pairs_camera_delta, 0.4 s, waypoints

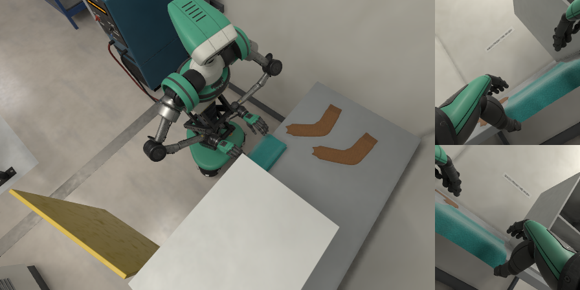R 128 62 1225, 66 67 34, 45 1 -89, 83, tips 15 -2 124, 21 96 125, 4 96 125, -13 96 122, -27 95 107. L 255 -73 1277, 58 76 30, -37 -8 92, 83, tips 15 2 125, 21 -96 126, 4 -96 125, -13 -97 122, -27 -93 108. Base. Camera 1993, -5 -40 -91

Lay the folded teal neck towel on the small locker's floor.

R: position x=+5 y=+17 z=+36 rotation rx=-8.1 ry=+9.9 rz=-4.4 thumb thumb_x=+0 thumb_y=+0 thumb_z=+0 index index_x=+0 index_y=+0 index_z=+0 middle middle_x=+0 middle_y=+0 middle_z=+0 ring ring_x=+0 ring_y=+0 ring_z=+0 little little_x=+0 little_y=+2 little_z=+0 | L: position x=+4 y=+19 z=+36 rotation rx=-9.9 ry=+8.4 rz=-3.1 grip=+1 thumb thumb_x=+0 thumb_y=+0 thumb_z=+0 index index_x=+0 index_y=+0 index_z=+0 middle middle_x=+0 middle_y=+0 middle_z=+0 ring ring_x=+0 ring_y=+0 ring_z=+0 little little_x=-1 little_y=-3 little_z=-2
